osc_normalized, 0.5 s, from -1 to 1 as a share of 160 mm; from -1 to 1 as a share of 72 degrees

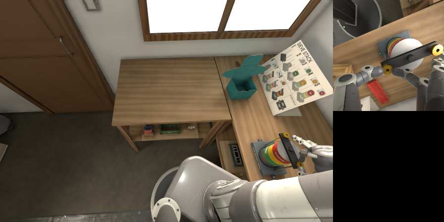R 380 -259 206, 9 2 -100, 98 16 9, 19, tips 0 -25 158, 30 115 165, 0 18 161, -30 115 165. Base. Camera -4 190 874, 41 24 -88, 51 -86 0

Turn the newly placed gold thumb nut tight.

[-0.004, -0.009, -0.003, -0.003, 0.003, -0.654, 0.94, 0.000, 0.014, -0.008, 0.000, -0.026, 0.014, 0.000, -0.018, -0.012, 0.000, -0.009, 0.010, 0.000, 0.000, 0.000]
